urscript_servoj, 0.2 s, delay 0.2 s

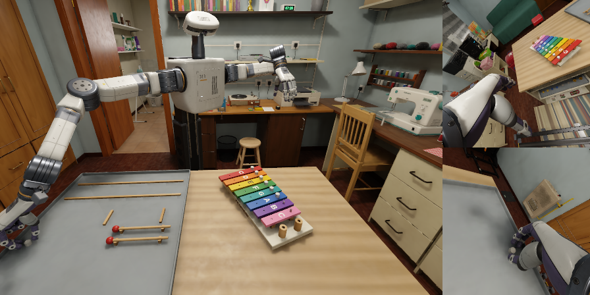R joints 94 94 -130 60 65 -46 82, 278 -861 25, 0 0 -100, -7 -100 0, 21, tips 15 29 124, 24 65 125, 6 65 125, -10 40 66, -22 39 59. L joints 98 68 -75 129 -94 75 -144, 451 200 309, 0 0 -100, -88 48 0, 96, tips 15 12 123, 21 -106 124, 4 -106 125, -13 -107 122, -28 -104 102. Torso joints 708. Base. Camera 974 -717 533, -65 62 -45, 69 72 -1
servoj([1.6486, 1.6385, -2.2614, 1.0505, 1.1412, -0.7961, 1.4396]) # right
rq_move(200) # right
set_thumb([0.015, 0.029, 0.124]) # right
set_index([0.024, 0.065, 0.125]) # right
set_middle([0.006, 0.065, 0.125]) # right
set_ring([-0.010, 0.040, 0.066]) # right
set_little([-0.022, 0.039, 0.059]) # right
servoj([1.7118, 1.1800, -1.3099, 2.2560, -1.6492, 1.3059, -2.5172]) # left
rq_move(0) # left
set_thumb([0.015, 0.012, 0.123]) # left
set_index([0.021, -0.106, 0.124]) # left
set_middle([0.004, -0.106, 0.125]) # left
set_ring([-0.013, -0.107, 0.122]) # left
set_little([-0.028, -0.104, 0.102]) # left
set_torso([0.708])
set_base([0.000, 0.000, 0.0000])

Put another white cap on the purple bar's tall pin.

servoj([1.6331, 1.6228, -2.2801, 1.0383, 1.1581, -0.7738, 1.4534]) # right
rq_move(238) # right
set_thumb([0.015, 0.037, 0.124]) # right
set_index([0.024, 0.058, 0.125]) # right
set_middle([0.006, 0.058, 0.125]) # right
set_ring([-0.010, 0.041, 0.066]) # right
set_base([0.000, 0.000, -0.0002])
